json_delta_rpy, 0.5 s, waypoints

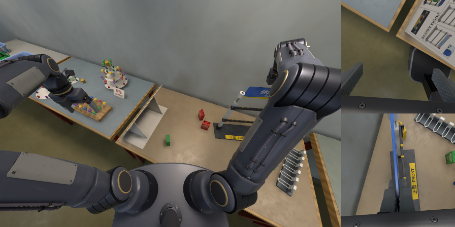R 470 -532 423, -4 -43 -90, -99 11 0, 4. L 370 411 401, 0 0 -100, 0 -100 0, 110. Base. Head 0 54. Camera 45 0 831, 58 0 -81, 0 -100 0

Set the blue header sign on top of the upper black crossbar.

{"right": {"position": {"x": 0.5, "y": -0.4, "z": -32.5}, "rotation": {"roll": 0.0, "pitch": -0.4, "yaw": 0.0}, "grip": 0.00}, "left": {"position": {"x": 0.3, "y": -0.1, "z": 0.0}}, "base": {"forward": 0.0, "left": -0.1, "turn_left": 0.0}, "head": {"pan": 0.1, "tilt": 0.0}}
